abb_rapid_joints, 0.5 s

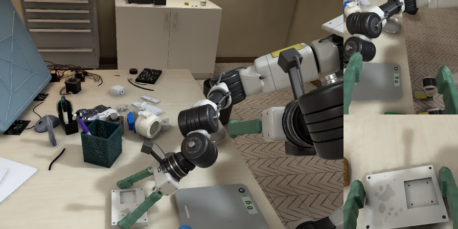R joints 100 18 -71 84 -43 -65 -69, 813 -91 27, 77 0 -64, -1 -100 0, 124. L joints 119 33 -47 103 -80 30 -106, 535 43 332, -20 -80 -57, -98 18 9, 124. Torso joints 256. Camera 818 471 623, -18 -85 -50, -98 18 6
T_ROB_R: MoveAbsJ [100.0,17.9,-70.8,83.6,-43.2,-64.6,-68.8], vmax, fine, tool0;
T_ROB_R: g_MoveTo 124.0;
T_ROB_L: MoveAbsJ [119.5,33.1,-47.0,103.0,-79.6,30.3,-106.1], vmax, fine, tool0;
T_ROB_L: g_MoveTo 124.0;
Set_torso [256.1];

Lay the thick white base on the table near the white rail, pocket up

T_ROB_R: MoveAbsJ [100.0,17.9,-70.9,83.6,-43.0,-64.4,-68.8], vmax, fine, tool0;
T_ROB_R: g_MoveTo 84.0;
